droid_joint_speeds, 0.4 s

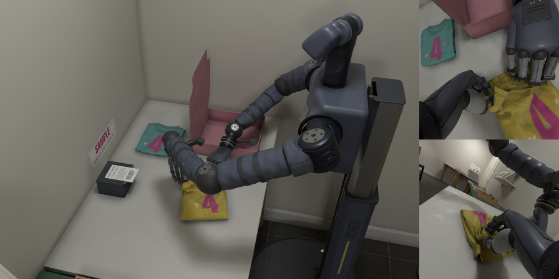R joints 32 43 -72 100 113 -21 -66, 404 -6 46, 2 52 -85, 30 81 50, 13, tips 16 36 124, 21 65 125, 4 64 125, -12 62 121, -28 64 109. L joints 65 12 -86 63 80 -72 -20, 525 29 47, -27 40 -88, -24 86 46, 8, tips 16 -41 122, 21 -63 124, 4 -64 124, -13 -61 121, -28 -64 109. Torso joints 728. Base. Camera 150 1199 1264, 18 -75 -63, -97 -23 0

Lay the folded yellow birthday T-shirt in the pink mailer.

[0.45, 0.24, -0.50, 0.31, -0.58, 0.37, 0.94, 0.84, -0.002, -0.010, 0.000, 0.000, 0.000, 0.000, 0.000, 0.000, 0.000, 0.000, 0.004, 0.000, 0.001, 0.003, 0.000, 0.07, 0.00, 0.08, 0.04, 0.06, -0.03, -0.03, 0.78, -0.002, 0.023, 0.003, 0.000, -0.003, 0.002, 0.000, -0.002, 0.003, 0.000, -0.012, 0.000, 0.000, -0.012, 0.000, 0.000, 0.000, 0.000, 0.000]
